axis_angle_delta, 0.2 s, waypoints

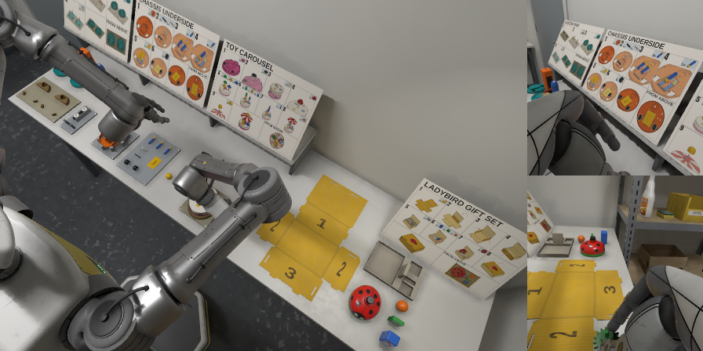R 519 -183 969, 44 -19 -88, -39 -92 1, 3, tips 16 36 134, 17 63 136, 7 48 73, -11 44 65. L 603 200 1142, 55 -26 -79, -43 -90 0, 16, tips 15 -28 134, 16 -73 136, 7 -47 80, -11 -44 71. Base. Camera 201 -449 2015, 41 24 -88, 57 -82 4

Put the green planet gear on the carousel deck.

right position: 0.4 5.2 0.0; rotation: 0.00 0.01 1.00 9.5; gripper: 0.0; thumb: -0.1 0.4 -0.1; index: 0.0 -0.5 -0.2; middle: 0.0 0.0 0.0; ring: 0.0 0.0 0.0
left position: 0.0 0.1 0.0; gripper: 1.6; thumb: 0.0 0.0 0.0; index: 0.0 0.0 0.0; middle: 0.0 0.1 0.0; ring: 0.0 0.0 0.0
base: 0.0 0.0 0.0
